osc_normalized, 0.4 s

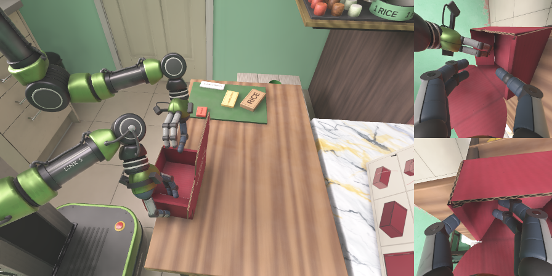R 467 25 41, 43 -4 -90, 11 99 0, 43, tips 0 -31 146, 12 35 146, -12 24 147. L 472 169 114, 0 -90 -43, 25 42 -87, 48, tips 0 32 145, 12 -33 147, -12 -33 147. Base. Camera 599 -277 663, -5 66 -75, 100 7 -1

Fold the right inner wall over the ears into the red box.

[-0.005, -0.042, -0.049, 0.033, -0.003, 0.014, 0.51, 0.000, 0.039, -0.011, 0.000, -0.038, 0.000, 0.000, -0.033, -0.004, 0.000, 0.000, 0.000, 0.000, 0.000, 0.000, -0.31, 0.000, 0.000, 0.000, 0.000, 0.000, 0.000, 0.000, 0.000, 0.000, 0.000, 0.000, 0.000]
